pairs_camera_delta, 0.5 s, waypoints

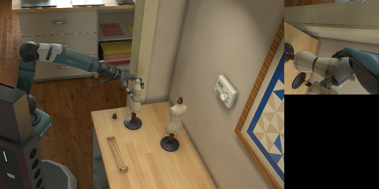R -32 -20 1691, 56 82 12, 56 -49 67, 75, tips 15 2 124, 21 92 126, 4 92 125. Base. Camera 1330, 10 -76 -64

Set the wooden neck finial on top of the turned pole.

position x=-10 y=-18 z=-25 rotation rx=+0.0 ry=+0.3 rz=+0.3 grip=+19 thumb thumb_x=+1 thumb_y=-10 thumb_z=+0 index index_x=+0 index_y=+10 index_z=+0 middle middle_x=+0 middle_y=+10 middle_z=+0 | base forward=+0 left=+0 turn_left=+0.0
